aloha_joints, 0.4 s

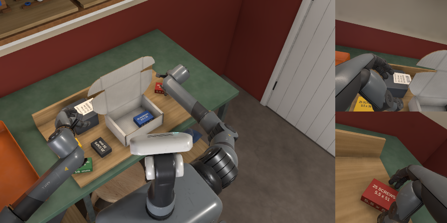R joints 28 48 -16 71 30 -60 55, 685 -501 40, 13 15 -98, 75 -66 0, 72, tips 17 2 124, 28 91 125, 6 91 124, -13 40 67. L joints 43 49 -53 124 19 -61 119, 586 -14 214, 25 -72 -65, -94 -33 0, 59, tips 16 -9 123, 27 -84 125, 6 -85 125, -13 -40 67. Torso joints 673. Base. Camera -198 208 1167, 50 -41 -76, -58 -81 6
[0.756, 0.852, -0.927, 2.158, 0.326, -1.063, 2.085, 0.62, 0.016, -0.009, 0.123, 0.027, -0.084, 0.125, 0.006, -0.085, 0.125, -0.013, -0.040, 0.067, 0.491, 0.832, -0.278, 1.234, 0.524, -1.040, 0.955, 0.75, 0.017, 0.002, 0.124, 0.028, 0.091, 0.125, 0.006, 0.091, 0.124, -0.013, 0.040, 0.067, 0.673, 0.000, 0.000, 0.000]

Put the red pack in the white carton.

[0.758, 0.850, -0.928, 2.156, 0.327, -1.063, 2.085, 0.62, 0.017, -0.008, 0.123, 0.027, -0.084, 0.125, 0.006, -0.085, 0.125, -0.013, -0.040, 0.067, 0.490, 0.816, -0.287, 1.205, 0.511, -1.010, 0.956, 0.76, 0.017, 0.002, 0.124, 0.028, 0.091, 0.125, 0.006, 0.091, 0.125, -0.013, 0.040, 0.066, 0.673, 0.000, 0.000, 0.000]
